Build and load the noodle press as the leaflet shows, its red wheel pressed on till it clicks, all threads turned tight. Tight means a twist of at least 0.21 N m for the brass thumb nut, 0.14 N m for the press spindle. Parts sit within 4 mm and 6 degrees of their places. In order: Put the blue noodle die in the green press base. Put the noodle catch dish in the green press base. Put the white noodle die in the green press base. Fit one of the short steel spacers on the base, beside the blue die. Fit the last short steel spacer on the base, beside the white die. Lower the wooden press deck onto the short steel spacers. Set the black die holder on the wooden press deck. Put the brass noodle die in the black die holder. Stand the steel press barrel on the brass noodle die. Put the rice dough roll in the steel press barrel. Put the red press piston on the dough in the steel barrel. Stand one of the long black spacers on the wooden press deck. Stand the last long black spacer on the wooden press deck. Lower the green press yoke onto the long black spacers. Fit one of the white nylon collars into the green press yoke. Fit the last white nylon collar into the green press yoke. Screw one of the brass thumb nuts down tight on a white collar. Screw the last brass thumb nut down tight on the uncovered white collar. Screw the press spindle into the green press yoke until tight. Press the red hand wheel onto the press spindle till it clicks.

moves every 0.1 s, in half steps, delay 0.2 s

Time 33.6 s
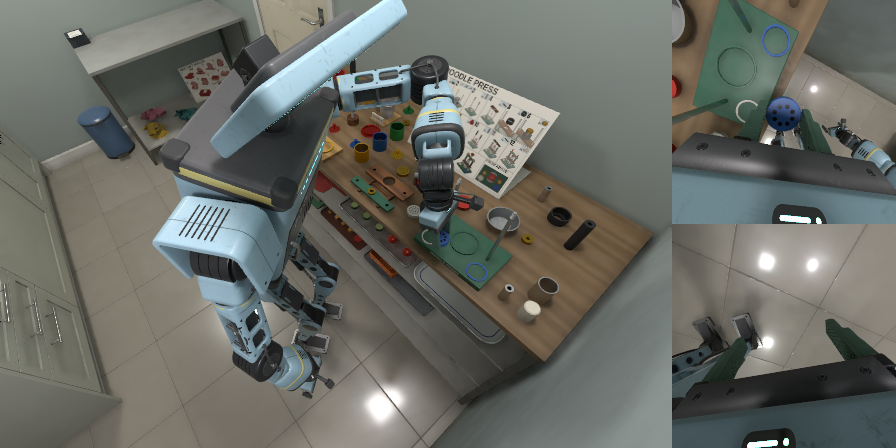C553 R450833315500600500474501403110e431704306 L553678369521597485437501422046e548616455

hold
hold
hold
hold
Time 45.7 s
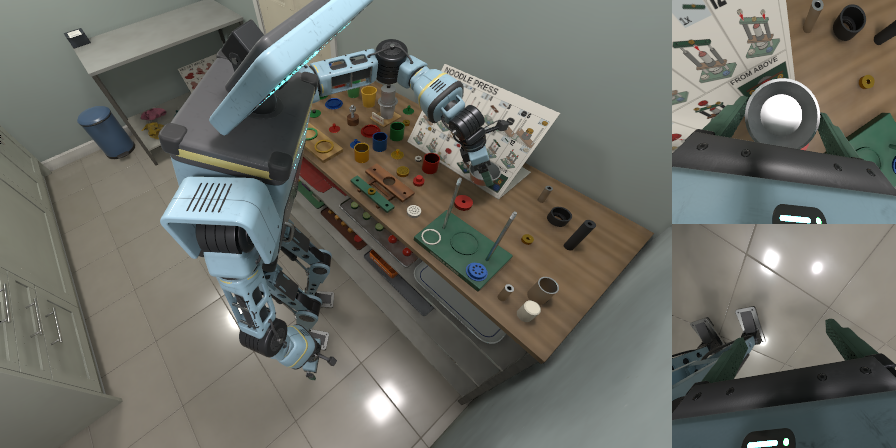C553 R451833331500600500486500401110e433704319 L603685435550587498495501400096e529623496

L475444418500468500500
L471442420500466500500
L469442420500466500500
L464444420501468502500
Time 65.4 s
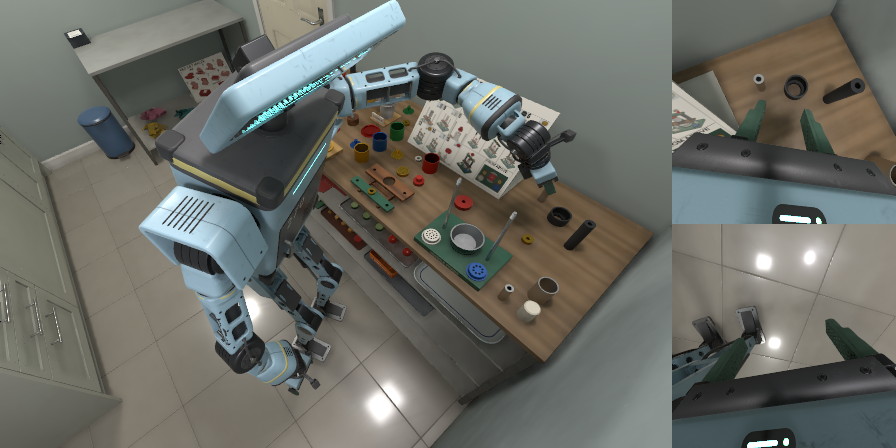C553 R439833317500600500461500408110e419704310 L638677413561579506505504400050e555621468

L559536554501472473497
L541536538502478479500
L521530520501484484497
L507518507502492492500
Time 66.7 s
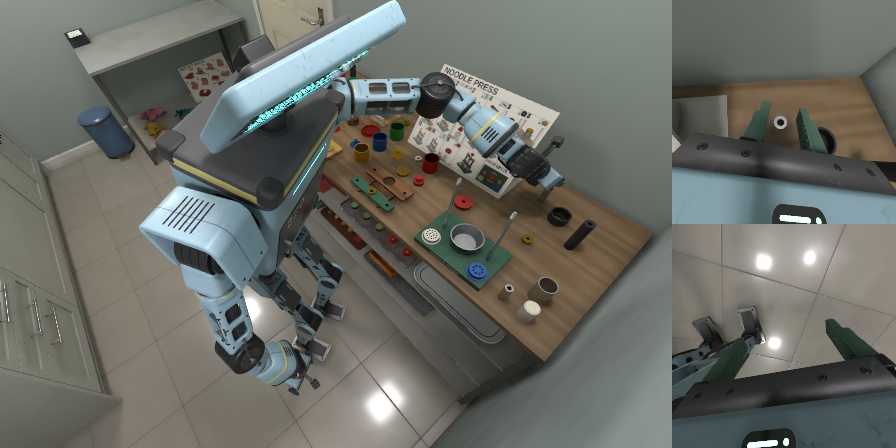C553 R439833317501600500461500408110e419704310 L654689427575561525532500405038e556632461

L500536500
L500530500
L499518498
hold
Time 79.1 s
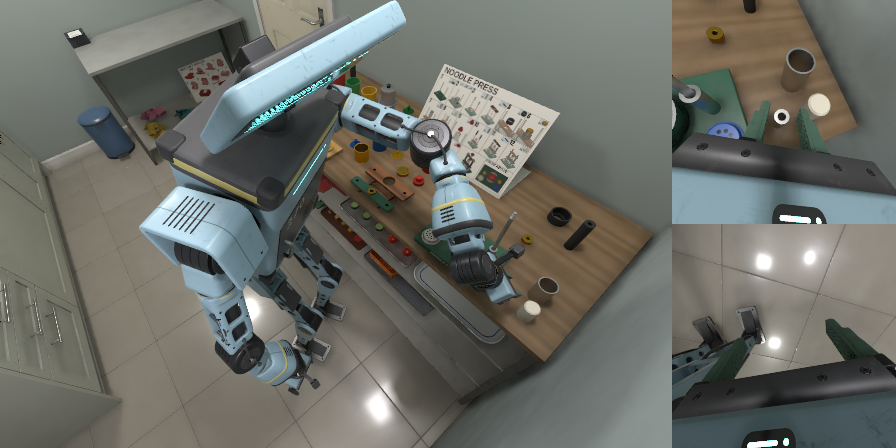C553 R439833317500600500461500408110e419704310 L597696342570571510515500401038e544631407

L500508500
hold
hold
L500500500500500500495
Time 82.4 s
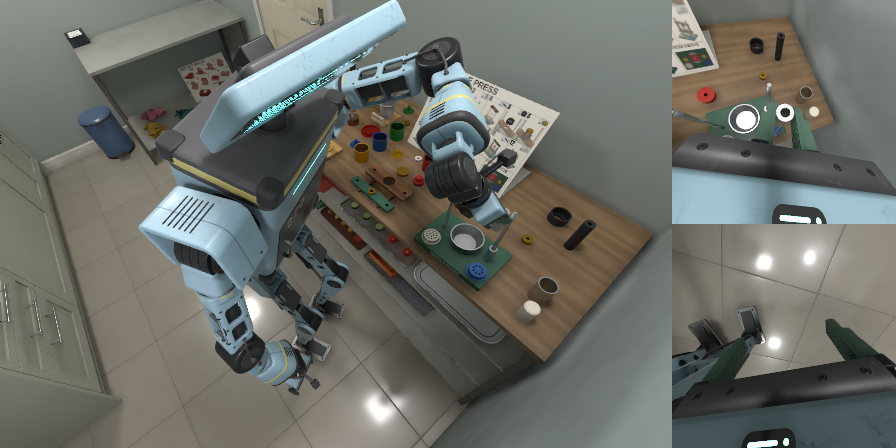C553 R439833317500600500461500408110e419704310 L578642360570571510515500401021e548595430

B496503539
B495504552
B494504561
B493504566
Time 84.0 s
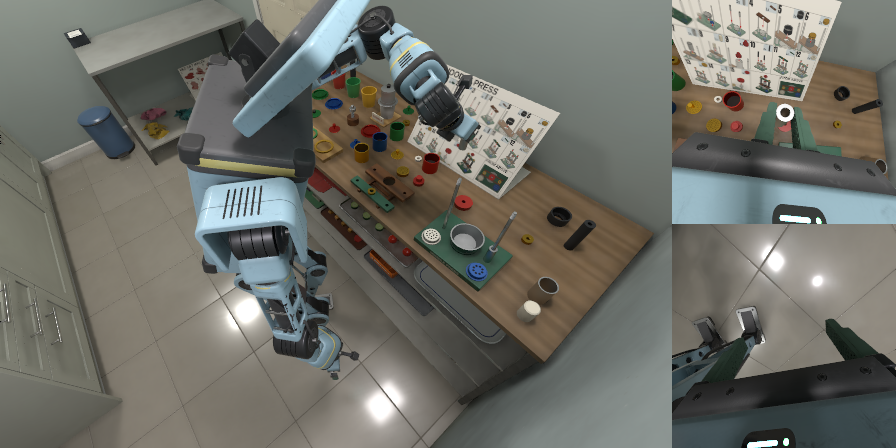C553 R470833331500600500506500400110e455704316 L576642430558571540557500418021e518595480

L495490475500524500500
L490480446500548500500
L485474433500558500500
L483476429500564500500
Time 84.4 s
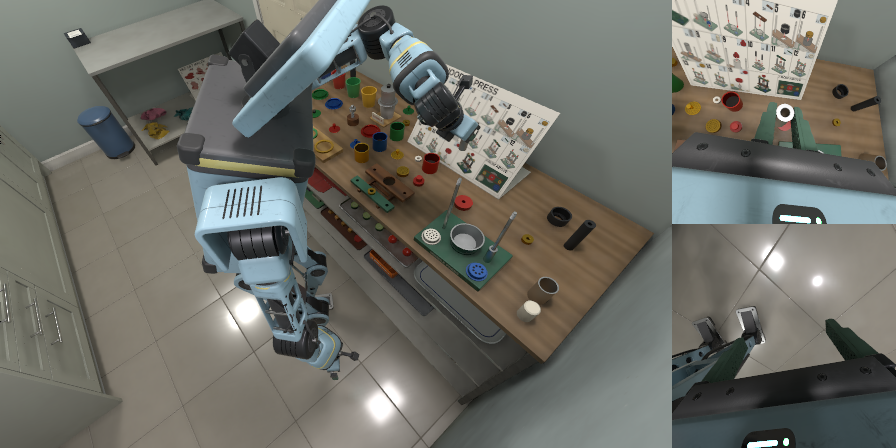C553 R470833331500600500506500400110e455704316 L575641428561571536551500414021e518594481

L483480429500566500500
L481484430498566501500
L482490435498566501500e495506528
L482498442500564500500
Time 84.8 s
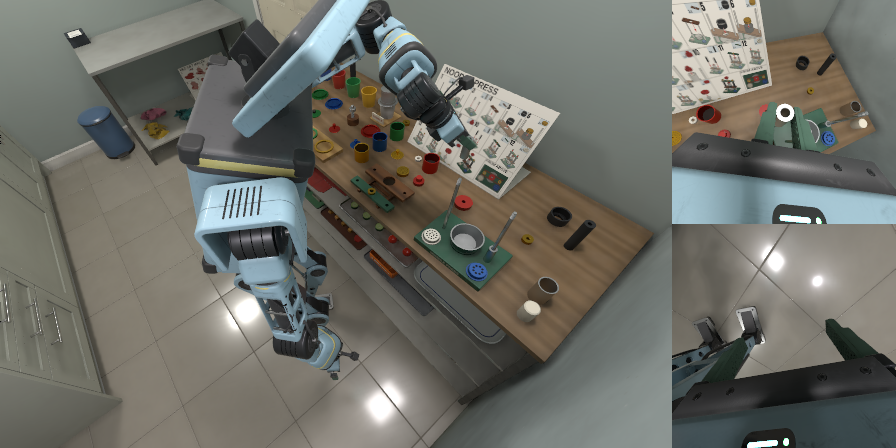C553 R470833331500600500506500400110e455704316 L572636413571570505506501400021e516593485

L485512457500558500500
L491524472498548501500
L496518488497528499500
hold
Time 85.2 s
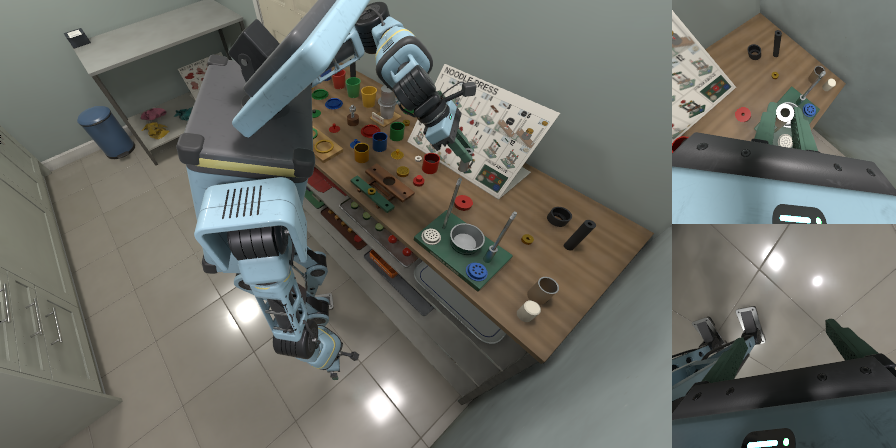C553 R470833331500600500506500400110e455704316 L568636400565571472459501409021e516596491

hold
hold
L500510500503500501500
L500518500
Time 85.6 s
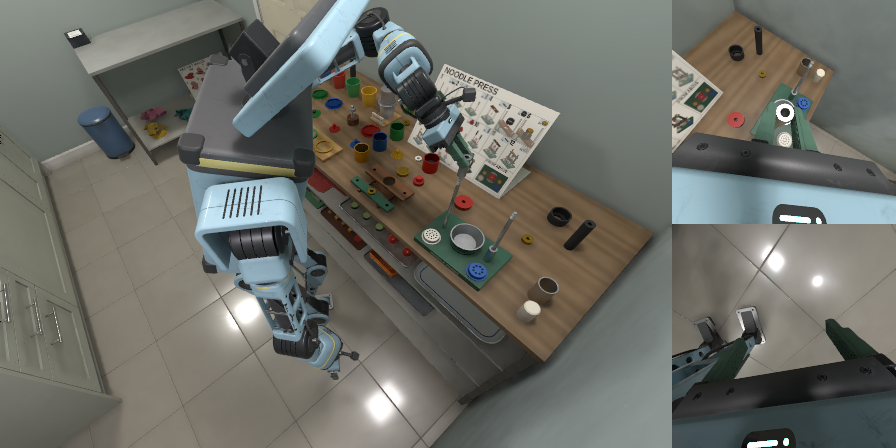C553 R470833331500600500506500400110e455704316 L567638398561570463448500415021e516600494

L501518497
L499514498
L500514500
L500514500
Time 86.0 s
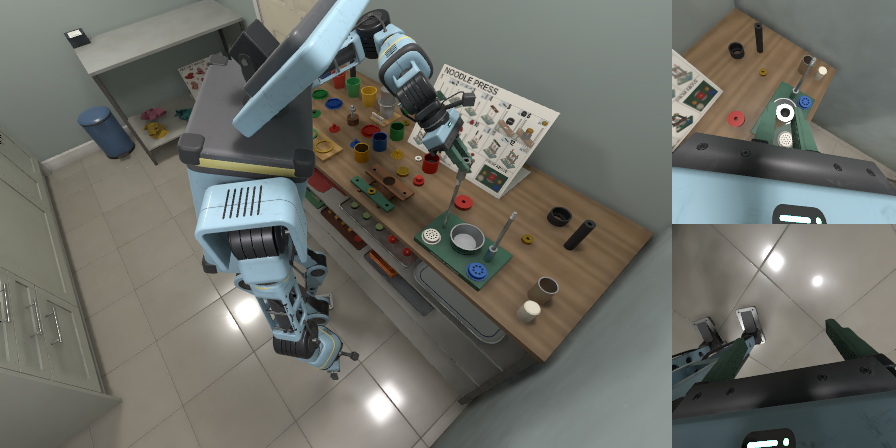C553 R470833331500600500506500400110e455704316 L567641398561571464448501415021e517601493

L500514500
L500512500
L500506500
hold
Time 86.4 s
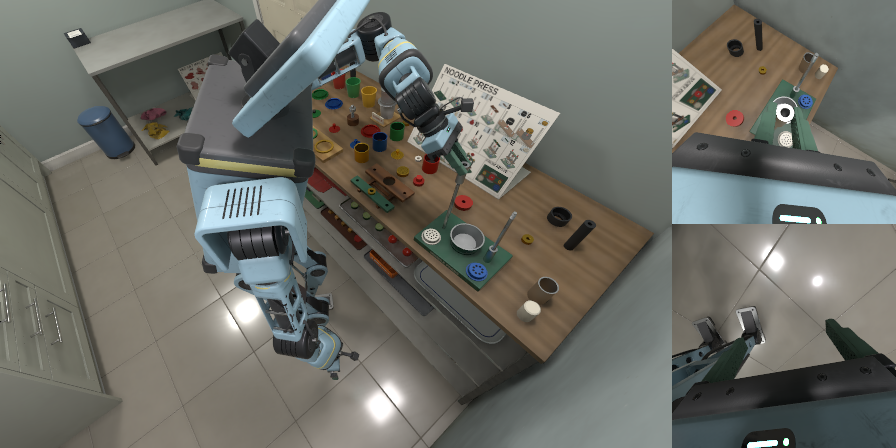C553 R470833331500600500506500400110e455704316 L567644398561571464448501415021e517603493

hold
L500520500e502504499
L498544501e504516499
L498560501498500501500e507530503
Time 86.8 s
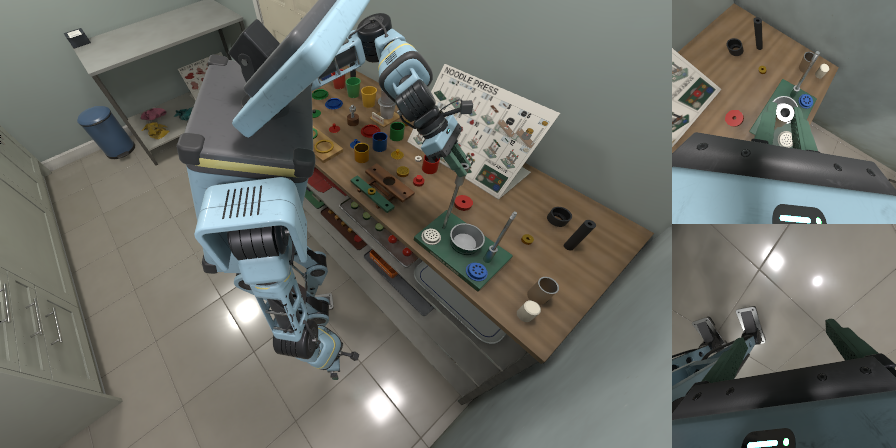C553 R470833331500600500506500400110e455704316 L567645398561571464448501415021e517603493

L500564500
L500570500
L499570498
L498568501
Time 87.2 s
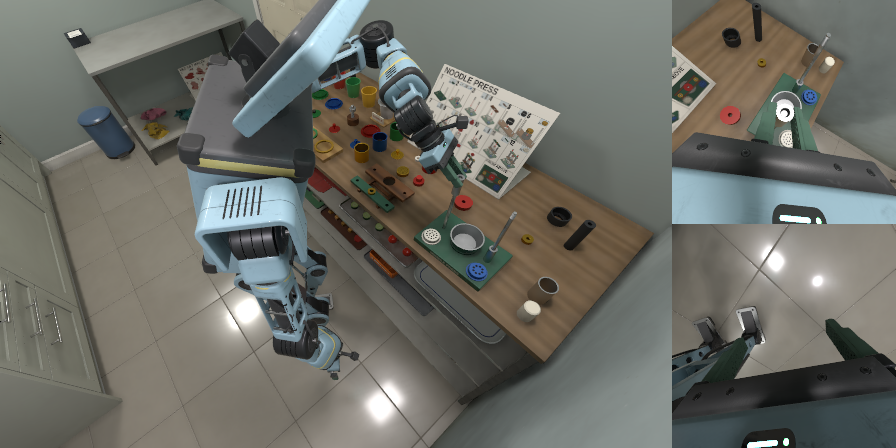C553 R470833331500600500506500400110e455704316 L567657398560571464448500415021e519609494

L498568501e505538497
L500570500e505536494
L500568500
L498568501
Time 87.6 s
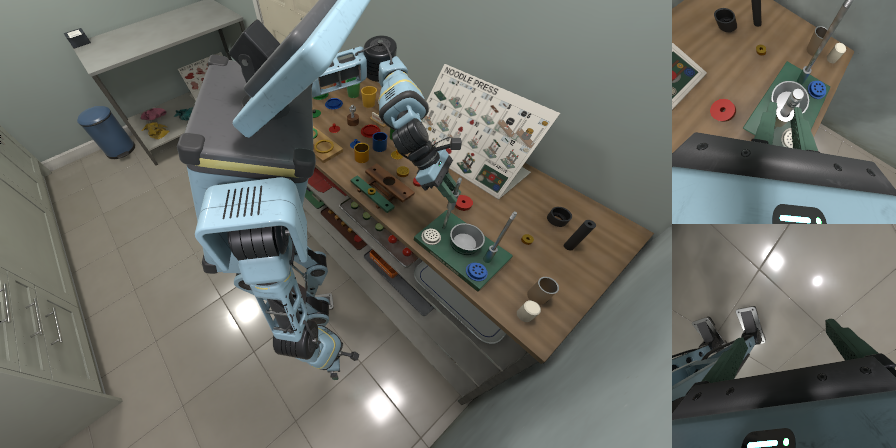C553 R470833331500600500506500400110e455704316 L567673398560571463448500415022e520619493

L498566501
L500562500e500538493
L499550498
L498534501
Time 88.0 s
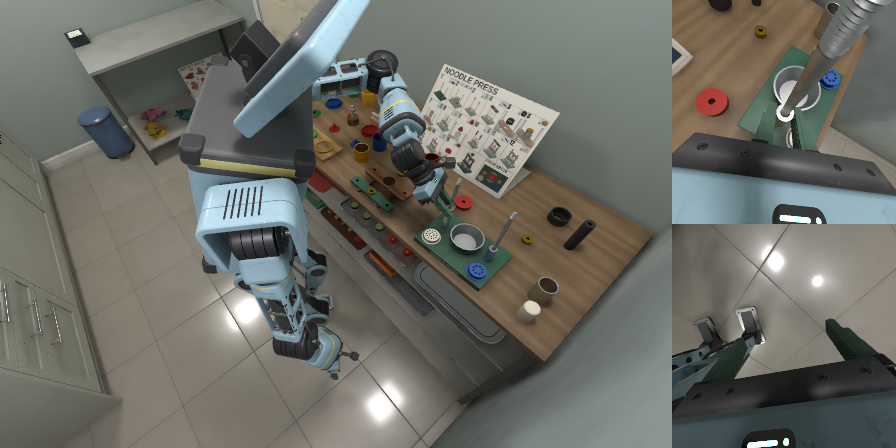C553 R470833331500600500506500400110e455704315 L567688398560571464448500415021e521629492

L498522501
hold
hold
L500504500501500502513
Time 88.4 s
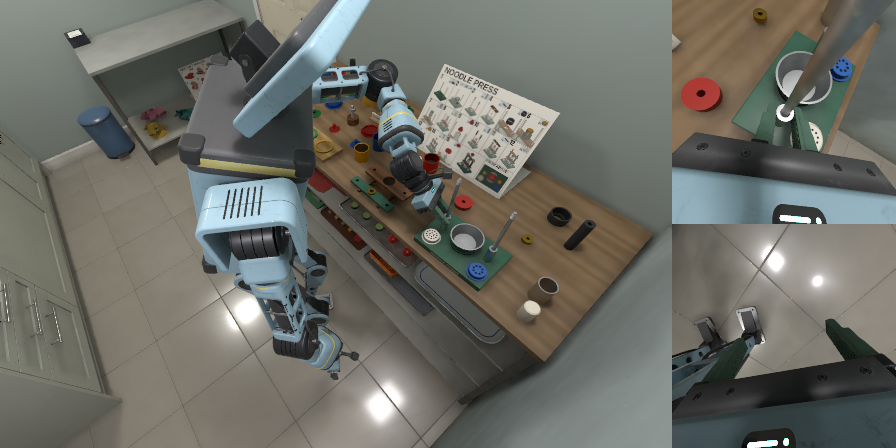C553 R470833331500600500506500400110e455704315 L567696398560571463448500415022e520634491

hold
L500500500
hold
L498496501
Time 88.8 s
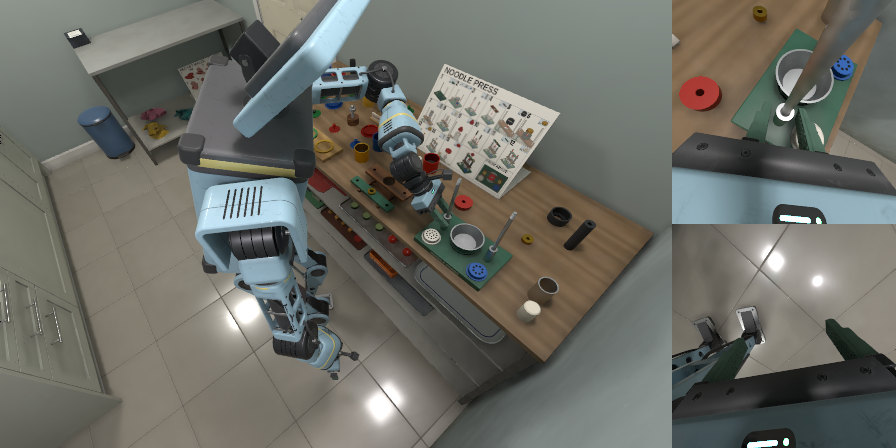C553 R470833331500600500506500400110e455704316 L567697398560571464448501415035e521635491

L486482507
L473468517
L465460524e492470530
L462464533502502503500
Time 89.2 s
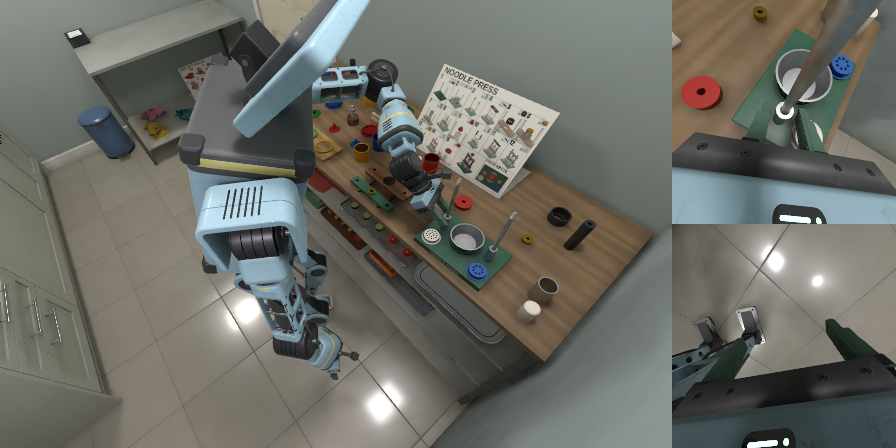C553 R470833331500600500506500400110e455704315 L566695399560571464448501415035e520634492

L459476553511508512500
L455492575518512522500e475448556
L452500589521514527500e469442560
L453506593524516527500e465448558
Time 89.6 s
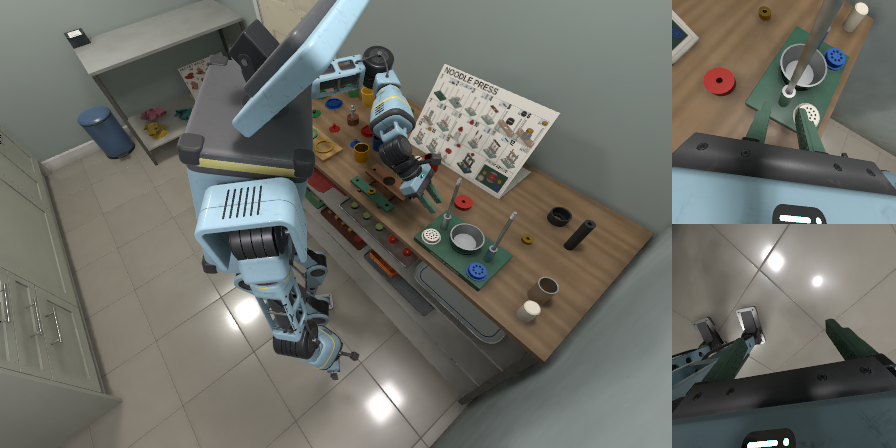C553 R470833331500600500506500400110e455704316 L557688407557575465446502416035e518626500

L454506595524518527500e463456552
L452506596525518529500e461462549
L453508598526518531500e464472542
L453510598526518531500e466478538
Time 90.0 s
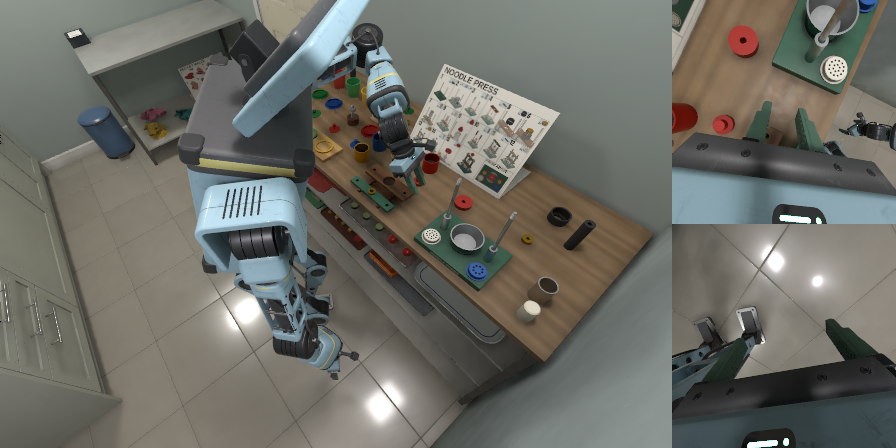C553 R470833331500600500506500400110e455704316 L547688427537589473436504423035e510615513

L454520592526518531500e475490527
L459524582528518529500
L474532557523514523500
L487532531516508516500
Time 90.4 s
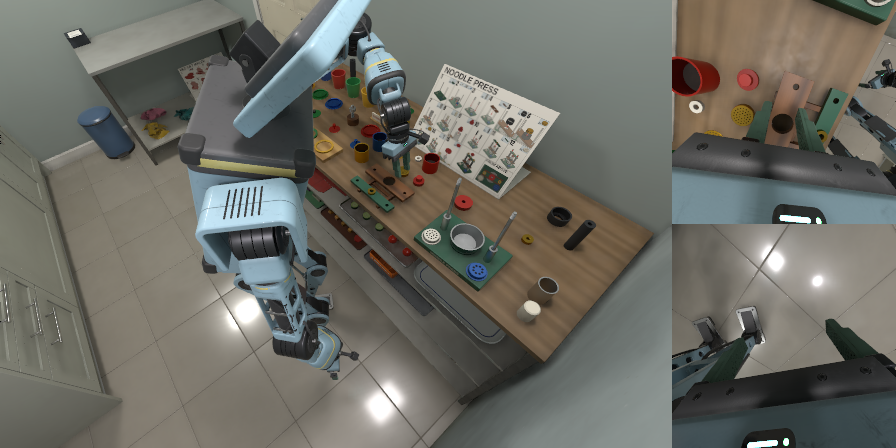C553 R470833331500600500506500400110e455704315 L537691448514598488426502433035e502611522

L494522512508504509500
L499506503504502502500
hold
L500500500
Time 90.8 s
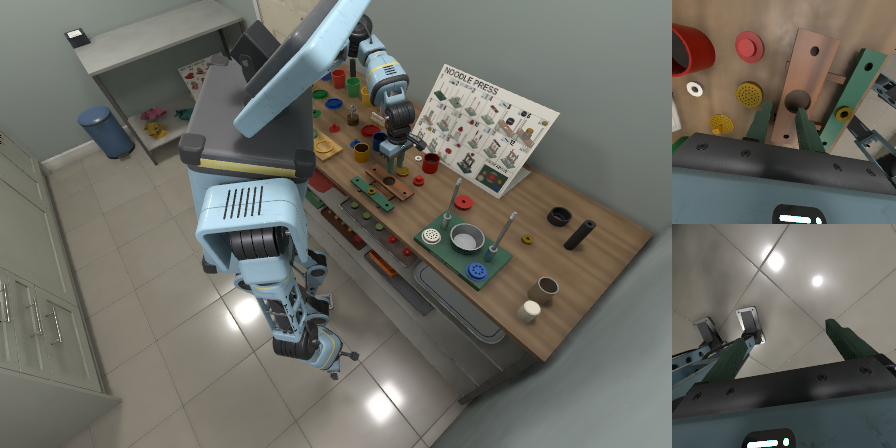C553 R470833331500600500506500400110e455704315 L533697457501600500421501439035e503612521

L500504500500500500495
L500518500
L502534499500500500495
L502544499500500500495
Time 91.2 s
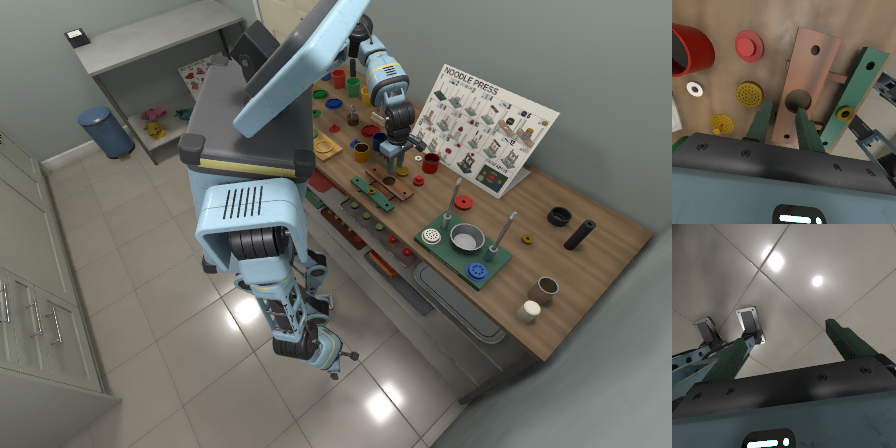C553 R470833331500600500506500400110e455704315 L533697457501600501420501439032e504612521

L502542499500500500495
L500536500500500500497e507514493
L500528500
L500516500
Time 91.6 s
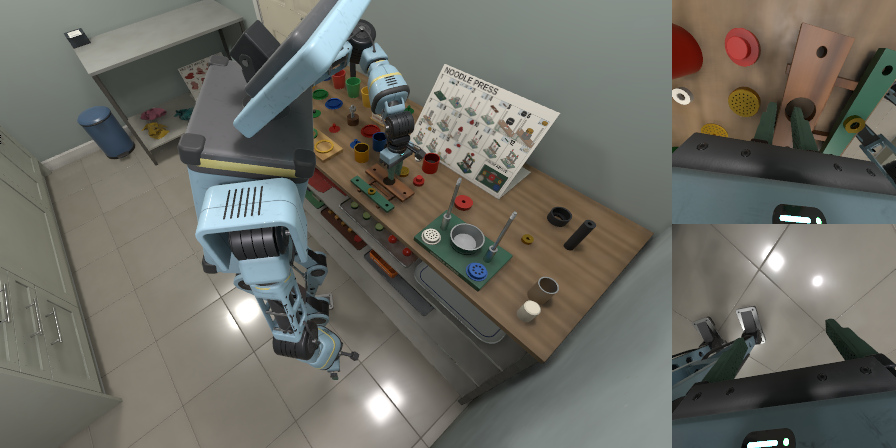C553 R470833331500600500506500400110e455704315 L534706456501600501420501439022e506617520

hold
hold
hold
L500500500500500500479
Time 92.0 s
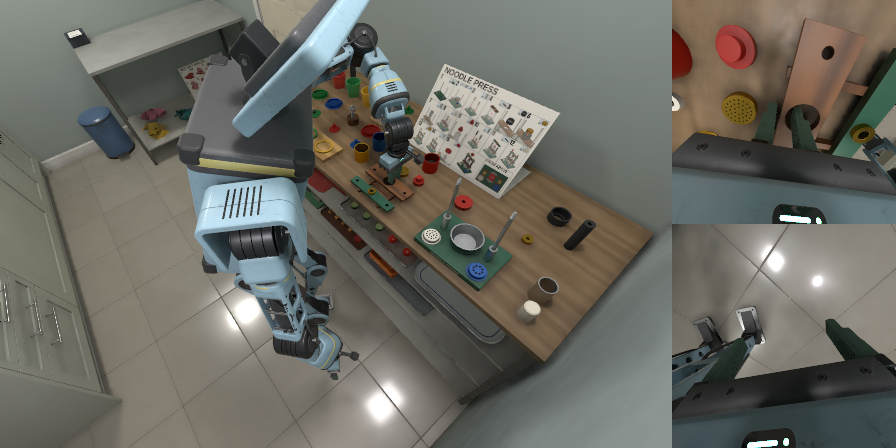C553 R470833331500600500506500400110e455704316 L534710457501600501420501439022e506619519

hold
hold
hold
L500496500
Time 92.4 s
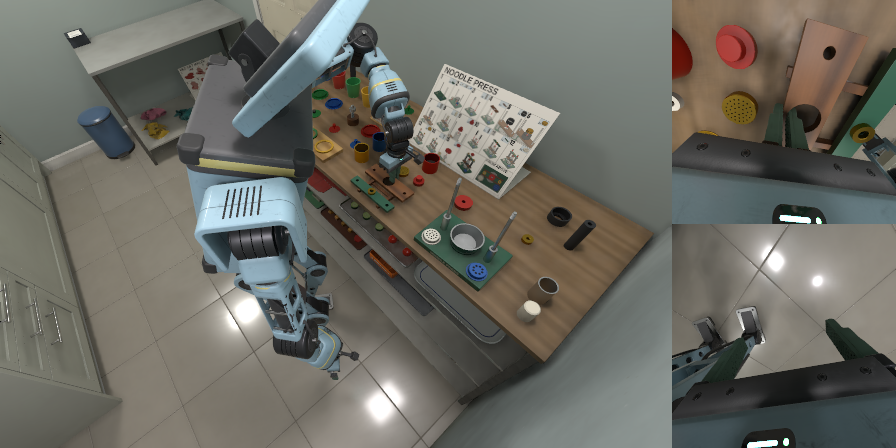C553 R470833331500600500506500400110e455704316 L534710457501600501420501439006e506618519

L500474500
L501448497
L500430493500502500500
L496424483500506500500e493456500
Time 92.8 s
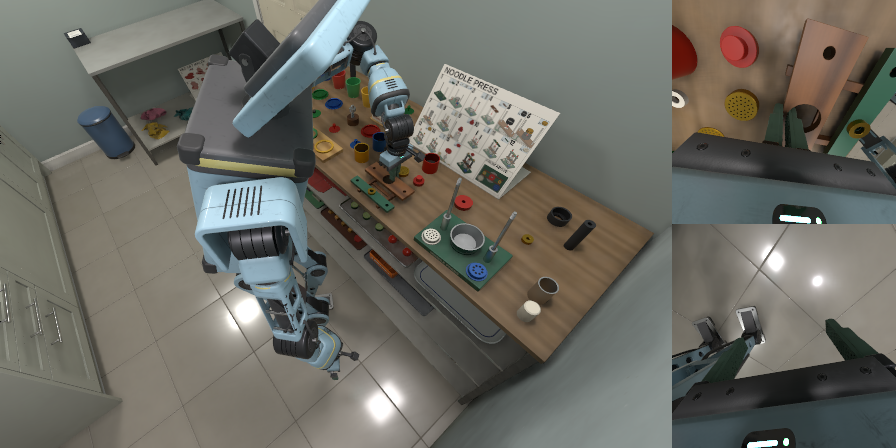C553 R470833331500600500506500400110e455704316 L534706457501600501420501439006e506617519

L494418470500510500500e499452488
L492414460501512502500e505454479
L491412455501514502500e506454477
L490414454498514501500e503454476
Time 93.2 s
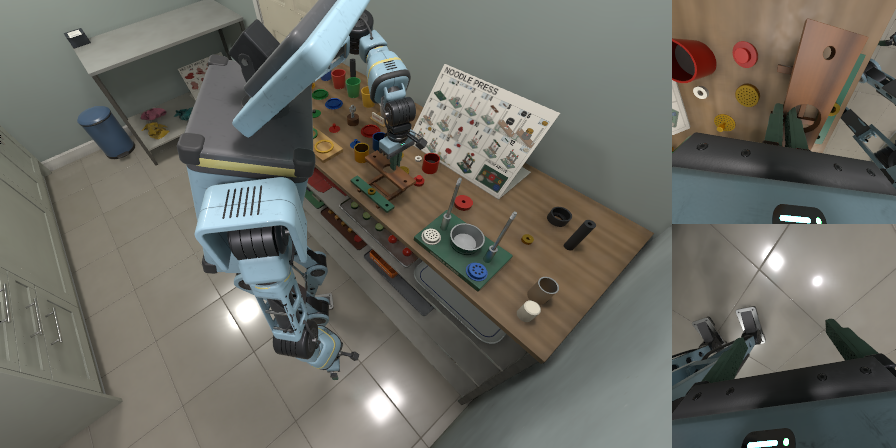C553 R470833331500600500506500400110e455704316 L532688452501600501417501444006e504608519

L490416454498514501500
L492424460500514500500
L493442469500510500500
L495460479500506500500
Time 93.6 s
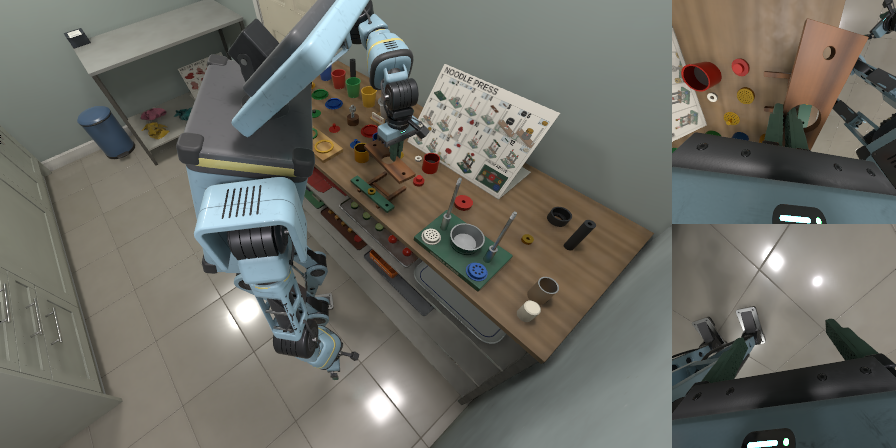C553 R470833331500600500506500400110e455704316 L530670442501600500412501453006e505598513

L498480490
L499494496500502500500
hold
hold
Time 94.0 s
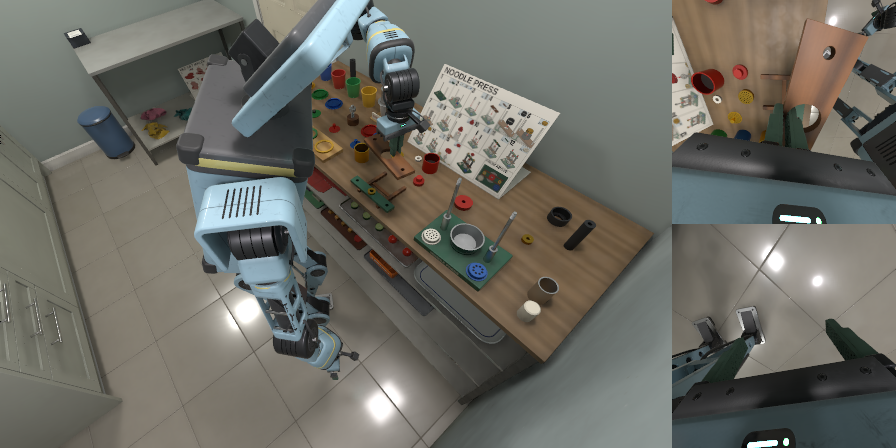C553 R470833331500600500506500400110e455704316 L529662438501600501410501457006e506594510

B500500499
B503497491
B508493478
L503500498 B513488463
B518483449
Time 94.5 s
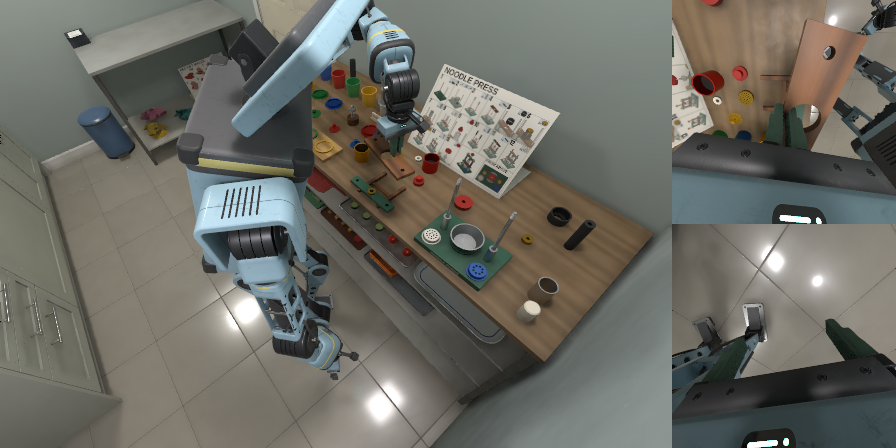C553 R469833331501600500505500400110e455704316 L529662437501600501409501458006e507594509

B521479439
B523477433
B523477431
B522478432
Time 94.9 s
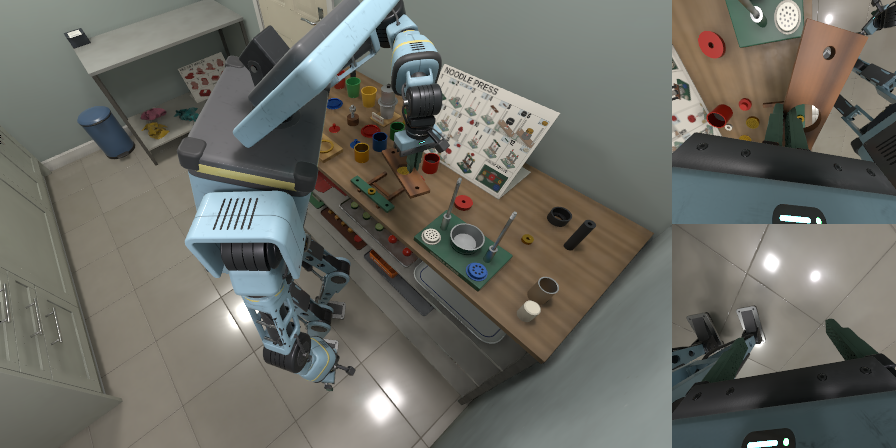C553 R466833320500600500490500400110e449704307 L541662416501600501404501472006e529594490

B520479438
B518482447
B514487458
B509492473
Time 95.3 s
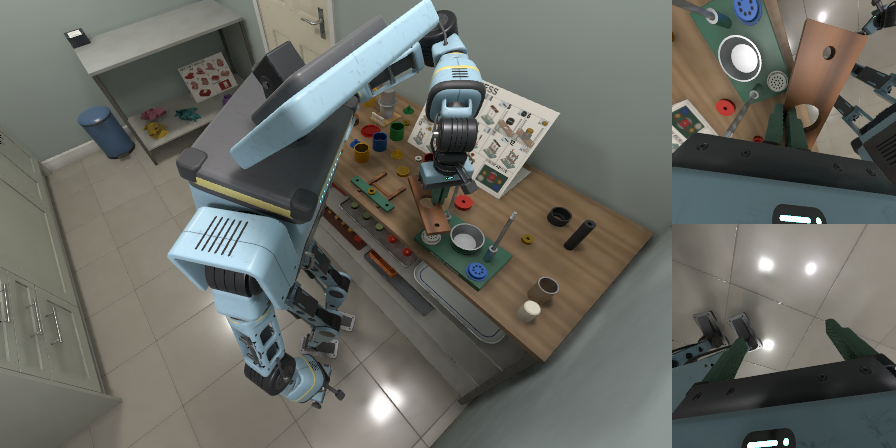C553 R458833305500600500470500405110e439704297 L552662384501600501400501492006e555594460

B504496489
hold
hold
hold
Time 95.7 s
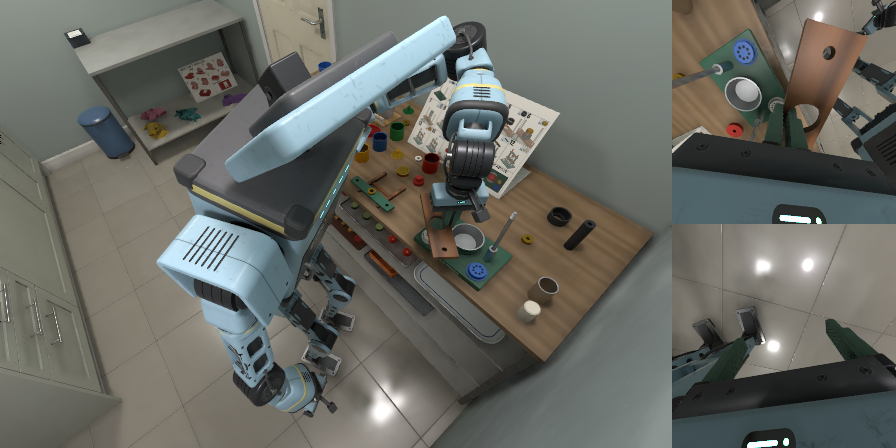C553 R454833300500600500462500408110e434704293 L554662369501600501400501501006e564594444

hold
hold
hold
hold
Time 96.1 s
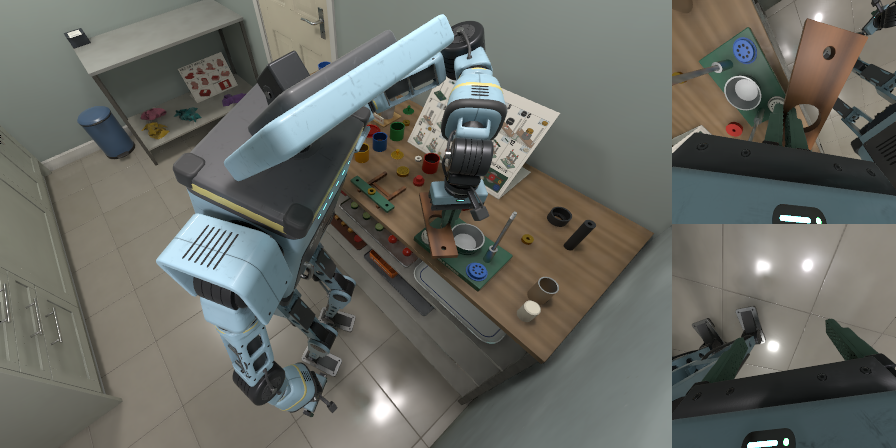C553 R454833300500600500462500407110e434704293 L554662370501600500400501501006e564594445

L508472504500488500500
L518446512500474500500
L540438526500464500500
L562446540500458500500
